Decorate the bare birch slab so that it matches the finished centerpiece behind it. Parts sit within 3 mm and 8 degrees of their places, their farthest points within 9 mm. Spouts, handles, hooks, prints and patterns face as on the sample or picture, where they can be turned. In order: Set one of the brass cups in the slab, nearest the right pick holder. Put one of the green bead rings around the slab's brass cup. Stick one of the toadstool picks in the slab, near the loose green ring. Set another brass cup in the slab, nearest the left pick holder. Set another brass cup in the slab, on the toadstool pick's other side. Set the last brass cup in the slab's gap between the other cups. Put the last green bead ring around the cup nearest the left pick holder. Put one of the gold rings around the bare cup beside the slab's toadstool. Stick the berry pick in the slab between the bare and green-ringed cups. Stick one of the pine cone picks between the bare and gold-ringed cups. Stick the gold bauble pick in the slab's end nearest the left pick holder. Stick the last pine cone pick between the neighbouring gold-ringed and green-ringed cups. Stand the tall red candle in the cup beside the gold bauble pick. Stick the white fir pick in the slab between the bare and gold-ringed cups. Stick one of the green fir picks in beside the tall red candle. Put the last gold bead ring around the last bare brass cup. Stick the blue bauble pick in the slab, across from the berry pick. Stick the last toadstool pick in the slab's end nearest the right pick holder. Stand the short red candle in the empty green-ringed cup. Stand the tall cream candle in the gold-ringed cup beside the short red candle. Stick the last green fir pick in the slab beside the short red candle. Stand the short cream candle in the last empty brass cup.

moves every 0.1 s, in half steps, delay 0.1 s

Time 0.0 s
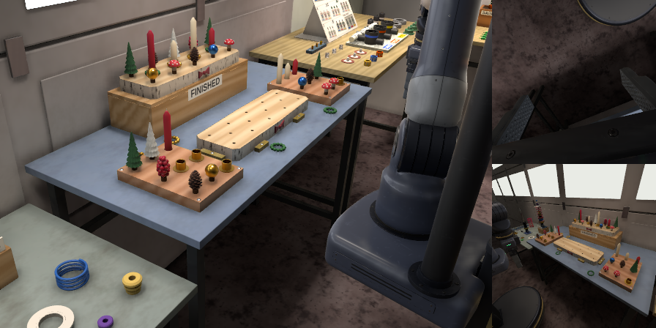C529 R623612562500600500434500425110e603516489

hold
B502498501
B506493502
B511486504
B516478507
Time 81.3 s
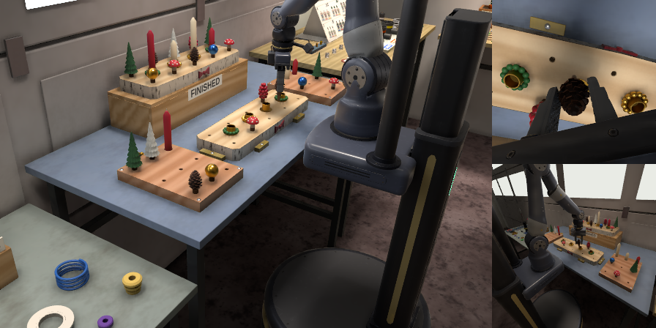C529 R532639623500600500499500400035e572515588

R473528443
R484528467
R493520486
hold
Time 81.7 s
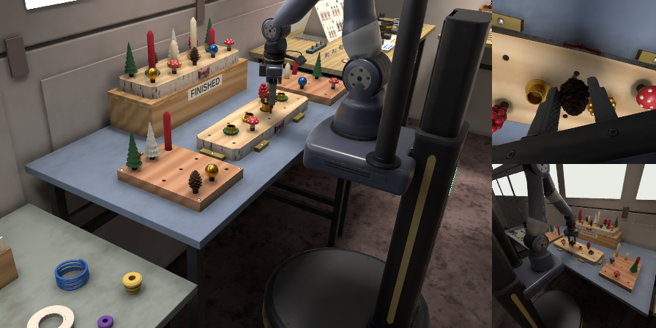C529 R527644612500600500499500400035e568516587

hold
R500498502
hold
hold
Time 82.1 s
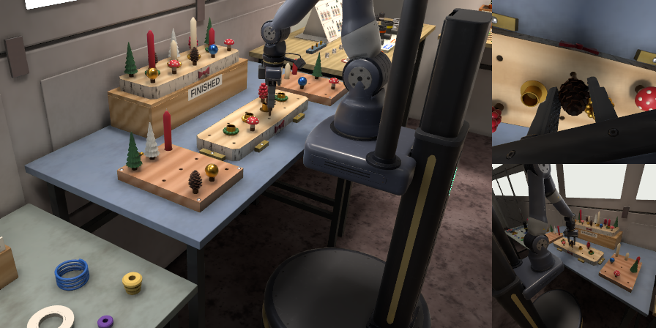C529 R527645612500600500499500400035e567516588

hold
R500500502
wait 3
R502510500
R502520500
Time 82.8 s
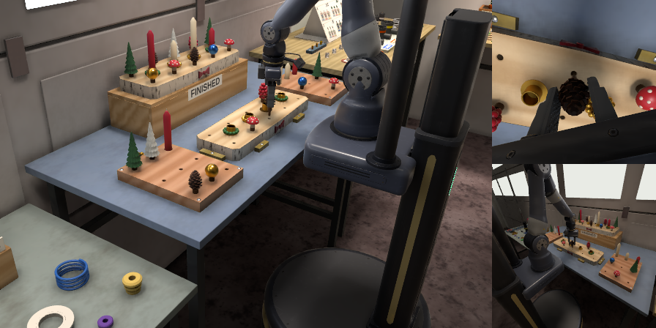C529 R526645612500600500499500400035e567516588

R502524500
R502524500
R502522500
R500518502500502500500
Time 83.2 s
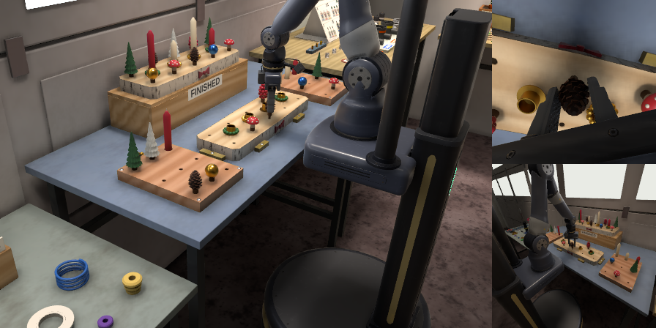C529 R527651612500600500499500400035e561518591

R500510500
hold
hold
hold
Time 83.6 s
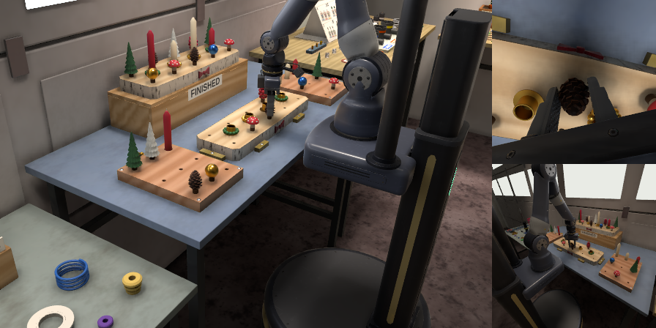C529 R526652612500600500498500400035e560519592

R502500500500500500515
hold
hold
hold
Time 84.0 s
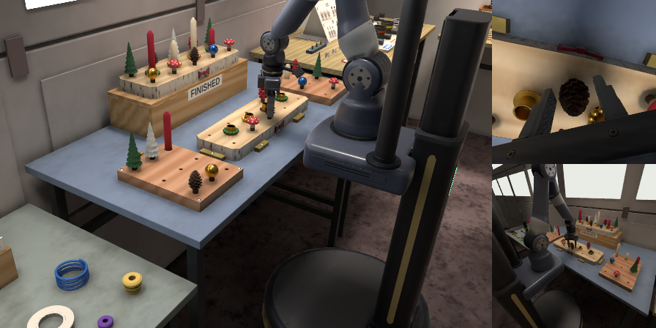C529 R527652612500600500498500400050e560519592

R500486502
R500462502
R500444496
R497440486
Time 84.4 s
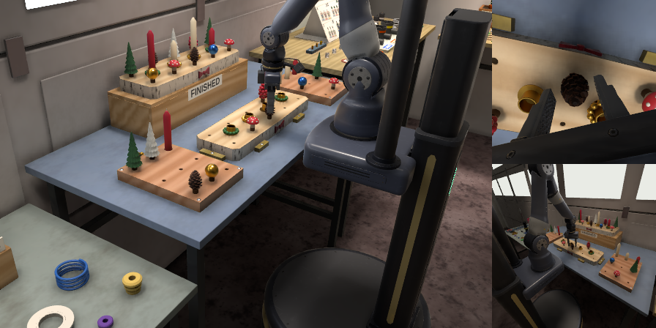C529 R526647612500600500498500400050e563518590

R488450467500504500500
R475466443500510500500
R466482422500514500500
R460494410500514500500
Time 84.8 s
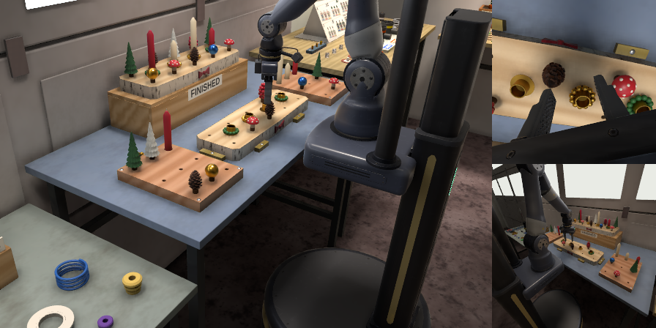C529 R523638603500600500493500400050e572514582

R459500404498514500500
R459504404498516500500
R459506404498516500500
R459506404498516500500
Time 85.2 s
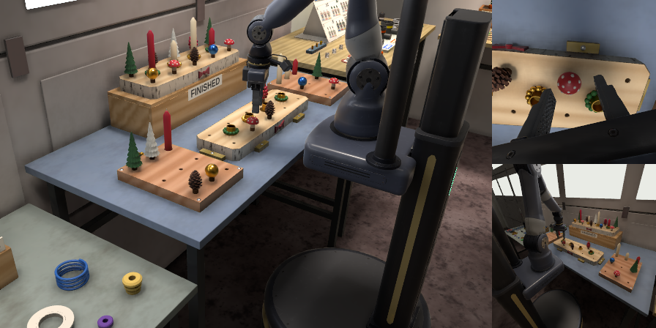C529 R513638580500600500481500402050e567515575

R459506402498516500500
R457506404500516502500
R457506404500514502500
R459506404498514500500
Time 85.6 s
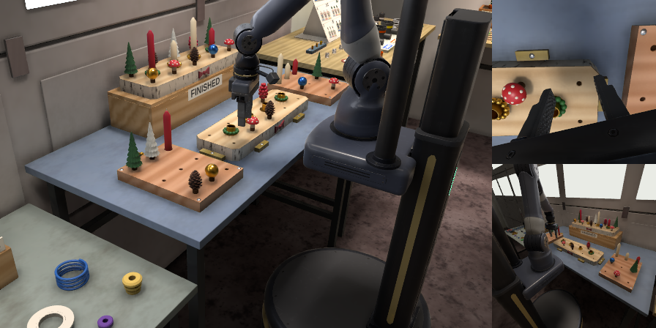C529 R504639559500600501470501405050e559518568

R459508404498516500500
R459508404498516500500
R459510404498516500500
R459514404498516502500
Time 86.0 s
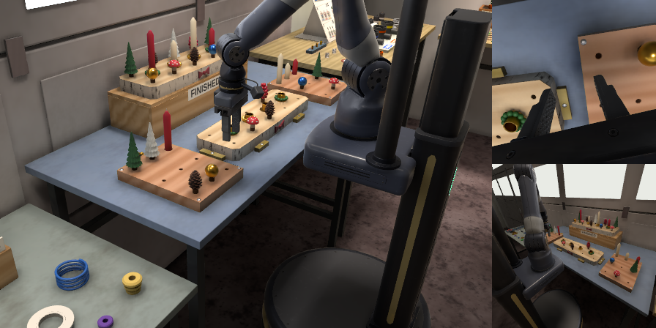C529 R496640540501600500460501408050e553521561

R460518410498514502500
R462520416498512500500
R471528435498510500500
R484542459500508502500
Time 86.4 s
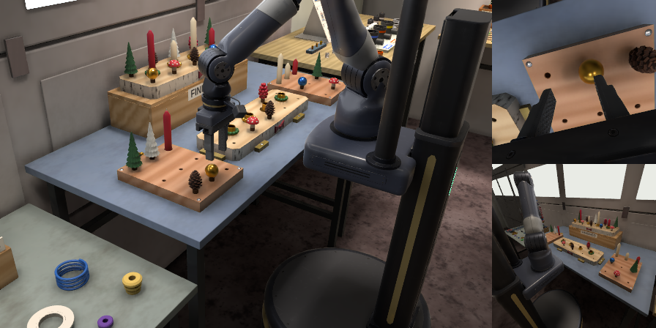C529 R487646519501600500450500413050e542530548

R493546482
R498540494
R500526500498500500500
R502510502
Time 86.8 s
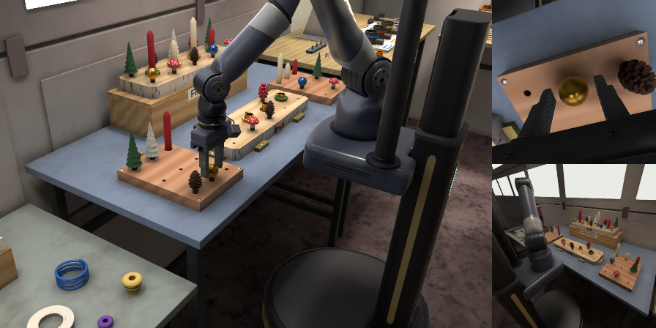C529 R486654517500600500448500414050e537535545

hold
hold
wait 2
R502500502500500500496
hold
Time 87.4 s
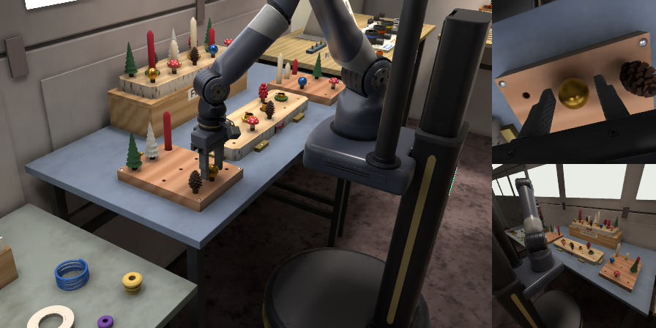C529 R486655517500600500448500414049e537535545

R500498500500500500496
R500498500
R502498502500500500496
hold
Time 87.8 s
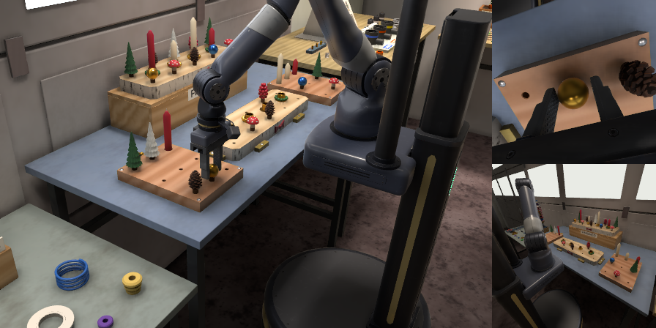C529 R486655517500600500448500414038e537535545

R502498502500500500496
hold
R500500500500500500496
hold
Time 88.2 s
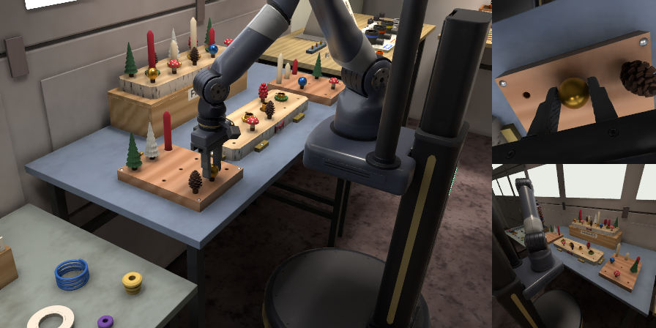C529 R486654517501600500448500414035e537535545

R502496500500500500496
R502478502
R502458504
R505446516
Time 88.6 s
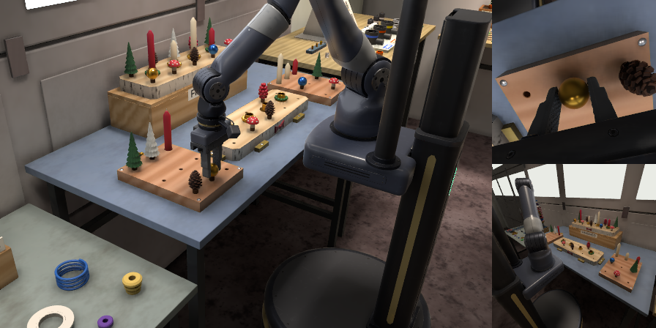C529 R486653517501600500448500414034e538534545

R510446533
R519458561
R524470583
R527480597
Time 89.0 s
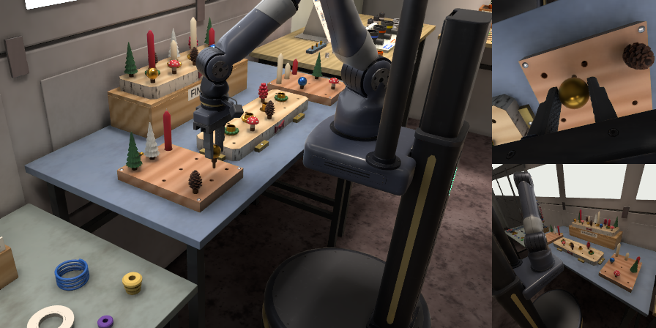C529 R488642524501600500448500414034e544527552

R529486603
R531492606
R531496606
R527504599
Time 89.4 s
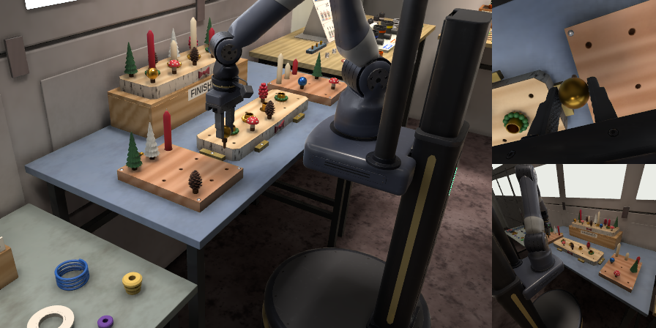C529 R494639549500600499448500414034e553521565

R526514587
R519524563
R510528537
R505520514
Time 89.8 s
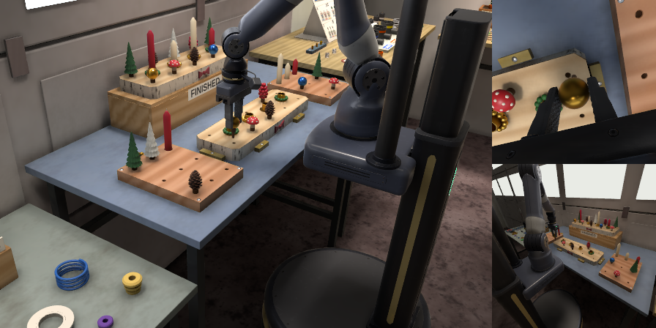C529 R499643565501600500448500414034e552520570

R502506504
hold
hold
R502508502500500502500
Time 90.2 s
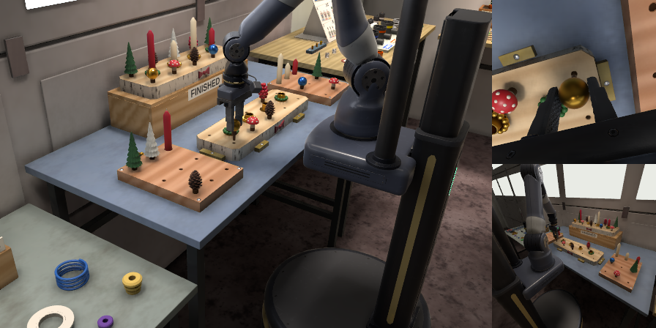C529 R499645566501600500448500414034e551521570

R502518502
R502524502
R500524500
R500522500
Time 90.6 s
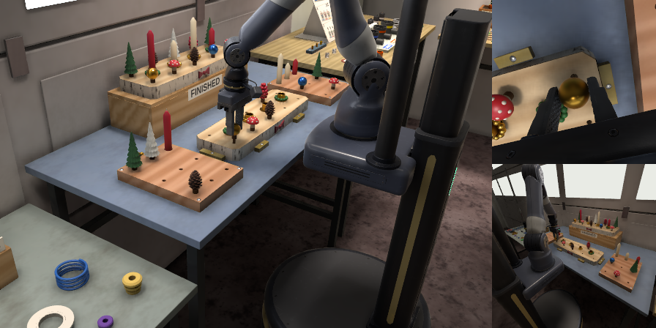C529 R499650566500600500448500414034e548522570

R502518500
R502510502
hold
hold
